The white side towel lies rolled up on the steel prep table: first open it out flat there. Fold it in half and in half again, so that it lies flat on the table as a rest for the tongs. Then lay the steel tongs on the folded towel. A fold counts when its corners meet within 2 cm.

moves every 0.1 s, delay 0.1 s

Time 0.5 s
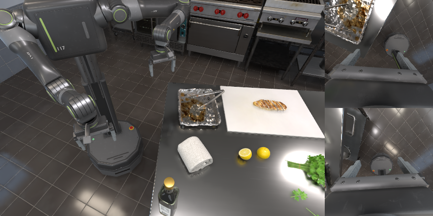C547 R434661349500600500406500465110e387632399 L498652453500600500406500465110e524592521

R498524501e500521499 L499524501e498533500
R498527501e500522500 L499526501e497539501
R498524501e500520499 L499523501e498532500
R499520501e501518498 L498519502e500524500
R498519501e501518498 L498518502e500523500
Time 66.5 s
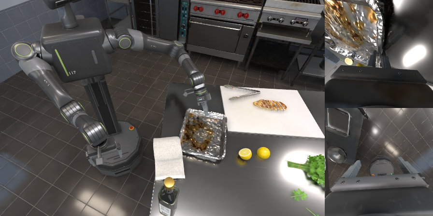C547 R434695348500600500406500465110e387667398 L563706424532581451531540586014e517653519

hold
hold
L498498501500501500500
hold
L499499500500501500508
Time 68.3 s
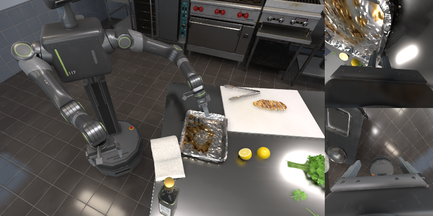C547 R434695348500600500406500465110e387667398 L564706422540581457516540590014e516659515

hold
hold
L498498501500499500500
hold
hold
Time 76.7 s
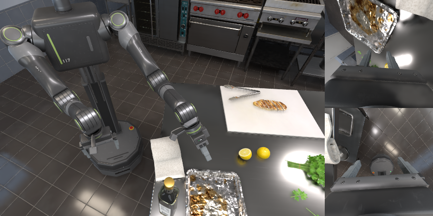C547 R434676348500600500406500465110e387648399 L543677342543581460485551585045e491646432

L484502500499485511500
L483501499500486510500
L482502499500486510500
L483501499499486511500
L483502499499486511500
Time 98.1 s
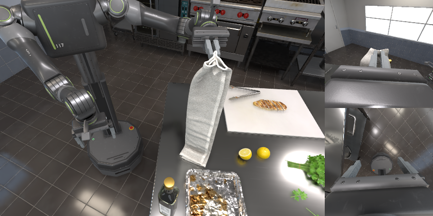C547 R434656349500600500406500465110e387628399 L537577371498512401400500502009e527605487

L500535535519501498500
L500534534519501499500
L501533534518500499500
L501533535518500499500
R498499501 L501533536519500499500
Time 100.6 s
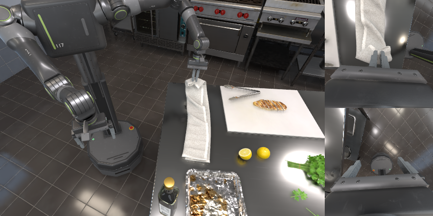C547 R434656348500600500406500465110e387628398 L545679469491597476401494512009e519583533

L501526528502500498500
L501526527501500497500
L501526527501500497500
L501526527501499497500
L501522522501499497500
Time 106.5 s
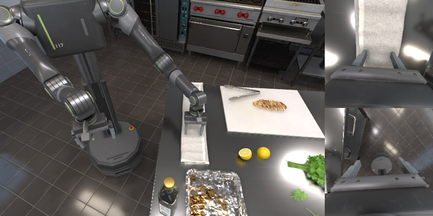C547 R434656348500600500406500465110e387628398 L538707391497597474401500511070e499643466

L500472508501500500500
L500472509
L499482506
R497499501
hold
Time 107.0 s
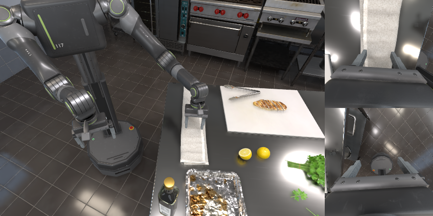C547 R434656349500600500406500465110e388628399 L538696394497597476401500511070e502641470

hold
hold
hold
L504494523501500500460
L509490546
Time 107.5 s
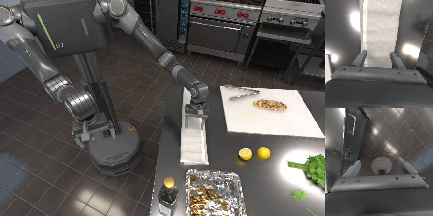C547 R434656348500600500406500465110e387628399 L538696394497597476401499511070e502641470

L511489555502500500500
L511489555504501501500
L511489553505502501500
L511489552506502500500
L511490552506501499500
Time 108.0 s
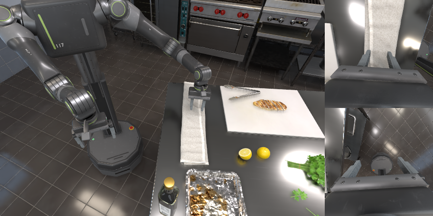C547 R434656349500600500406500465110e387628399 L545690424496598482401498513042e510635495

L511490553507501499500
L511491555508501499500
L510494555508501499500
L510499555508500499500
L510503554508499499500
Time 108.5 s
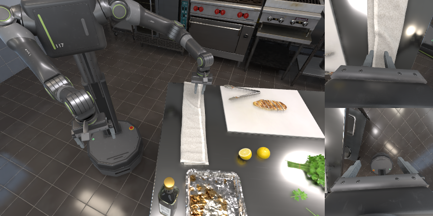C547 R434656349500600500406500465110e387628398 L552687453498600496401498514030e515621516

L510505554508499498500
L510505554508499498500
L509505555508498498500
L508505551507498498500
L505503532505499498500
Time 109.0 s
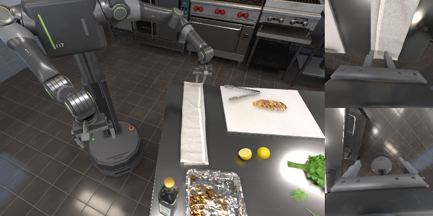C547 R434656348500600500406500465110e387628398 L558690483501599511401499511030e515609529

hold
hold
hold
hold
hold
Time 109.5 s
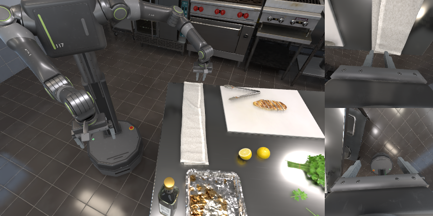C547 R434656348500600500406500465110e387628398 L559691488502599514401500511030e515606532

L500514506
L501528509499500500500
L500528507
L500521504
L499517502
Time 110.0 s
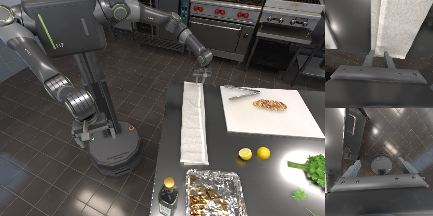C547 R434656349500600500406500465110e387628398 L560701491501599514401500511030e512615531

L498515502
L498508501
L499501501
hold
L499499501500500500490
L499499501500500500490
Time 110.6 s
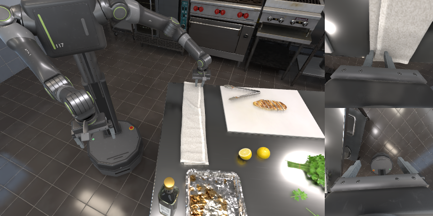C547 R434656348500600500406500465110e387628398 L560707491501599513401500511030e510621528

L498499501500500500490
L498499501500500500490
L499499501500500500490
L499499501500500499490
L498499501500500499490
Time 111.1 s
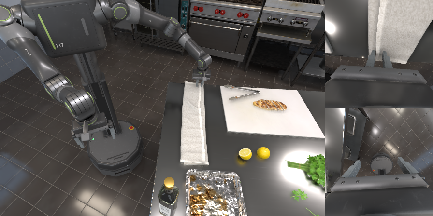C547 R434656348500600500406500465110e387628398 L560707491501599514401500511019e510621528

L498499501500500500494
L499499501500500500495
L499499500500500500495
L499499500500500500495
hold
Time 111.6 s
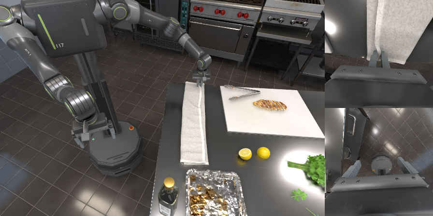C547 R434656348500600500406500465110e387628398 L560707491501599514401500511009e510621528

hold
hold
hold
L499499501500500500490
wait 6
L491484502501500495500
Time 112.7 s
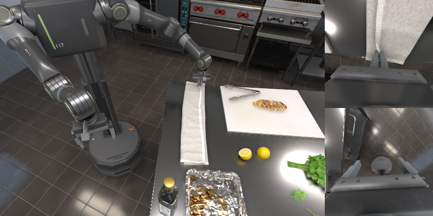C547 R434656348500600500406500465110e387628398 L560707491501599514401499511004e510621528

L481469502503500491500
L473464503505501491500
L469465503506503493500
L464468504507505494500
L460473504507507495500
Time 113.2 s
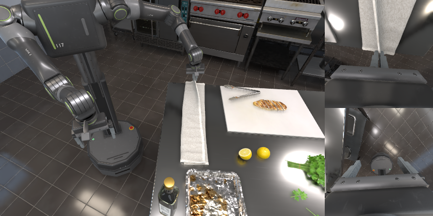C547 R434656349500600500406500465110e387628398 L550693492514597520402511514004e511605538

L456484505504506496500
L454497506500504497500
L452509507496502499500
L453516507493500500500
L459522506492498499500
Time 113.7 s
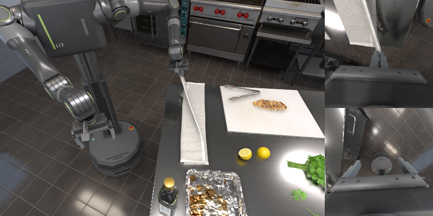C547 R434656348500600500406500465110e387628398 L526688494522595522404517523004e507600546

L466527505491496498500
L470530504491494498500
L474528504492494497500
L484517503
L494505501499499499500
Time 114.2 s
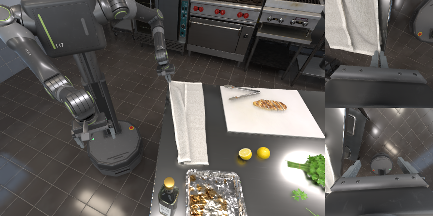C547 R434656349500600500406500465110e387628398 L508702497524597509403523512004e482620558

hold
hold
hold
hold
L498499501499500500526
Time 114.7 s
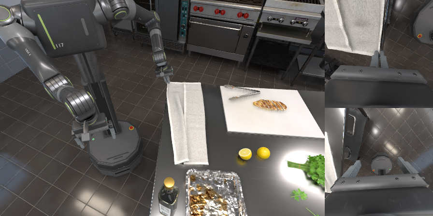C547 R434656348500600500406500465110e387628398 L507704497525597508403524511004e479622558

hold
L499499501
hold
hold
hold
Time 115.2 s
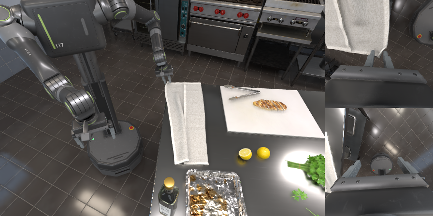C547 R434656348500600500406500465110e387628398 L507704497525597507403524511030e480621559

L499498500501500500500
L500487500502504503500
L503475499504508506500
L516477498506507507500
L529486497506503507500
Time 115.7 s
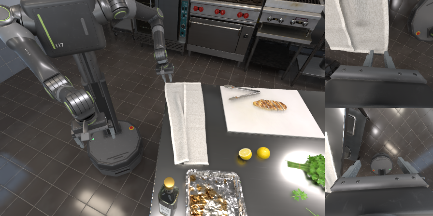C547 R434656349500600500406500465110e387628398 L507698497521597509403519517030e488615558

L538493496504499508500
L541498496502496508500
L542499497499494507500
L539500497497493506500
L524499498498495504500
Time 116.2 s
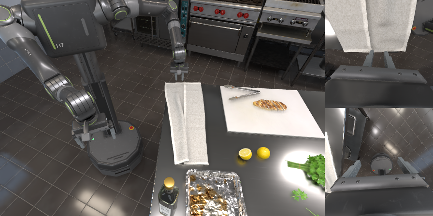C547 R434656348500600500406500465110e387628398 L528695494506599515401503515030e507602546

L507499500
hold
hold
hold
L499499501
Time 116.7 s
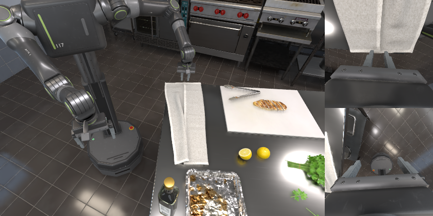C547 R434656348500600500406500465110e387628398 L535695494501599514401500511030e509601543

L499500501
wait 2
L498499501
hold
L499500501
L502508503500497500500
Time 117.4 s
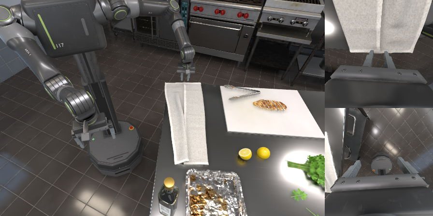C547 R434656348500600500406500465110e387628398 L535696494502599514401500511030e509602543

L505518505500494500500
L504520504
L501516502
L499513501
L499512501
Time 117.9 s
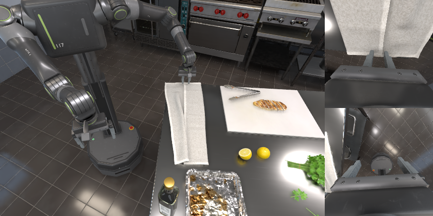C547 R434656348500600500406500465110e387628398 L537704495500599514400500506030e505612543

L499508501
hold
hold
L499499500500500500490
L499499500500500500490
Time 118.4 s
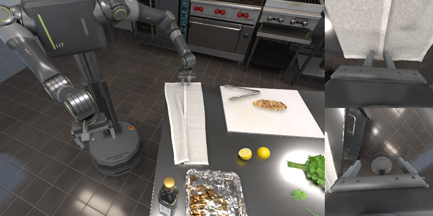C547 R434656348500600500406500465110e387628398 L537708495501599514400500506030e503616542

L499499501500499500490
L499499501500500500490
L498499501500500500490
L498499501500500499491
L499499501500500499495
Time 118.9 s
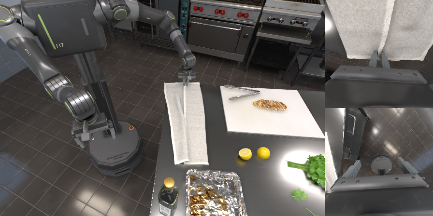C547 R434656348500600500406500465110e387628398 L537708495501599514400500505008e503617542

hold
hold
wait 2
L498499500500500500490
hold
hold
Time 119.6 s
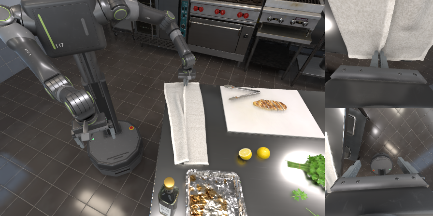C547 R434656348500600500406500465110e387628398 L537708495501599514400500505004e503616542

L499500501
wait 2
L507484500501501501500
L516469500502502502500
L522464499503503502500
L525465499504504501500
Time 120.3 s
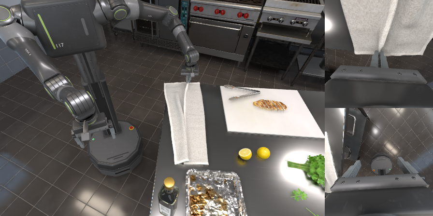C547 R434656349500600500406500465110e387628398 L542699495500599516400498508004e507610541

L531467499504504499500
L537471498503503496500
L542481498500502493500
L545494498496501491500
L547506497494500490500
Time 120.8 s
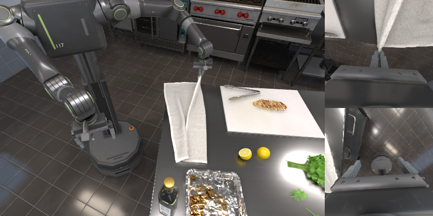C547 R434656348500600500406500465110e387628398 L563686493507598519401504513004e516599534

L546515497493500489500
L539522497494500488500
L532527497495500489500
L528529497496501489500
L523529497497501490500
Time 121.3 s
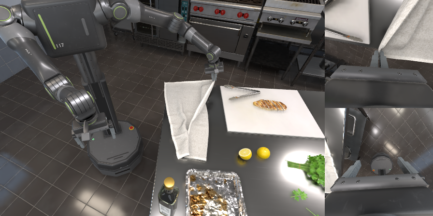C547 R434656348500600500406500465110e387628398 L586697492524597509403523511004e515613526

L512518498499501493500
L502506500
hold
hold
hold
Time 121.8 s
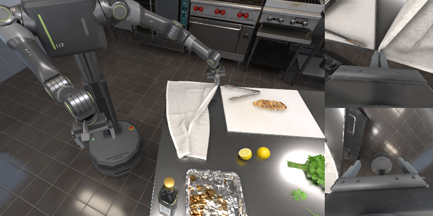C547 R434656348500600500406500465110e387628398 L591703491532595507406531512004e513621519

hold
hold
L498499500500500500526
hold
hold
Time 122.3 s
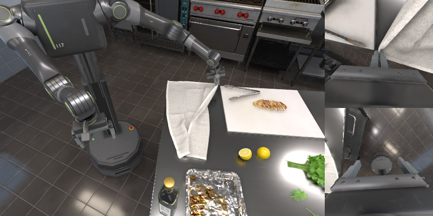C547 R434656348500600500406500465110e387628398 L591703491532595507406531512005e513621519

hold
L499498501
hold
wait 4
L498498501
L498497501
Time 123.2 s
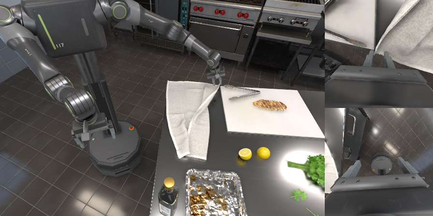C547 R434656348500600500406500465110e387628398 L591703491532595507406531512030e514621519

hold
hold
L494483498502499501500
L490468494504498503500
L486465484503498505500
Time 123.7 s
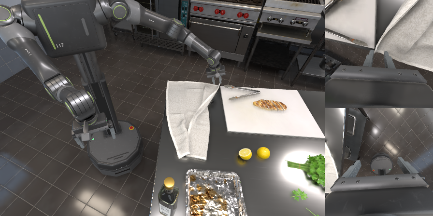C547 R434656348500600500406500465110e387628398 L590698490530595509405529511030e514620521

L481470474501497506500
L478475464500498506500
L476480458498498506500
L476483455497498506500
L475483456497498505500
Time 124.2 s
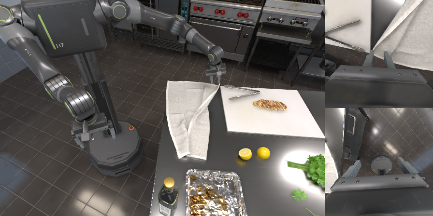C547 R434656348500600500406500465110e387628398 L579685472519598511402519507030e518614519

L474483456497498504500
L475482457496498504500
L475482456496498504500
L474483456496498503500
L475483456496497503500
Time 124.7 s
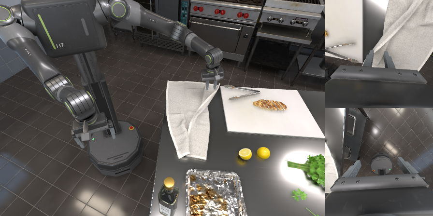C547 R434656348500600500406500465110e387628398 L566676447512599505401511503030e519618507

L475483456495497503500
L474483456495498502500
L474484457496498502500
L474486456496497502500
L473489456495496502500
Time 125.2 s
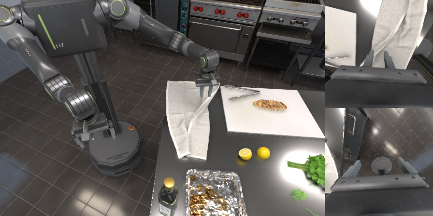C547 R434656348500600500406500465110e387628399 L553667422507600497400507497030e518625491

L473491456496496503500
L473491456496496503500
L472491455496495502500
L472491456496495501500
L472491456497496501500
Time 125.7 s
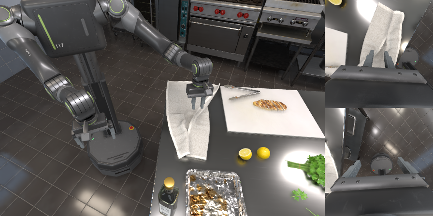C547 R434656348500600500406500465110e387628399 L538663396503599490401502488030e511631469

L472491456497496501500
L473491456497495501500
L473491457497495500500
L473491457497495499500
L474491460497496499500
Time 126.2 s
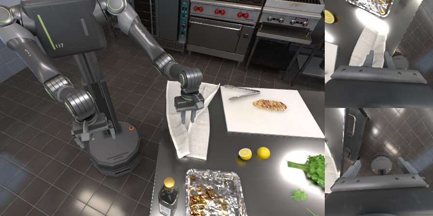C547 R434656348500600500406500465110e387628399 L524658371503599485402500479030e499631446

L483494476498498499500
L494497493
hold
hold
hold
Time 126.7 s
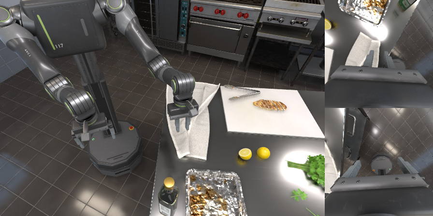C547 R434656349500600500406500465110e388628399 L518657362504598483403500476030e493629437

hold
hold
L498500501
hold
hold
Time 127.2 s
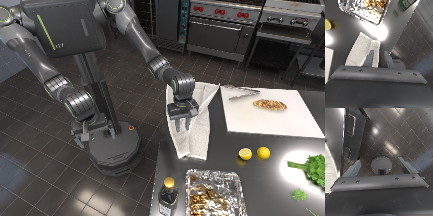C547 R434656348500600500406500465110e387628399 L518657362504598483403500476030e493629437

hold
R499501501 L498500501
R498505501e500502497 L498504501e499503497
R498511501e500510497 L498511501e499510497
R498518501e500516497 L499517501e500516497
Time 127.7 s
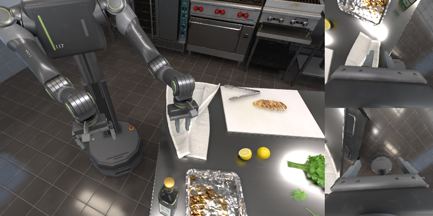C547 R434658348500600500406500465110e387629399 L518659363504598483403500476030e493630437

R499522501e500518497 L499522500e499519497
R499525501e499519498 L499524500e498520498
R498524501e499519498 L498523501e498520498
R498521501e500518497 L498520502e499519498
R498519501e500517497 L498518501e500518497
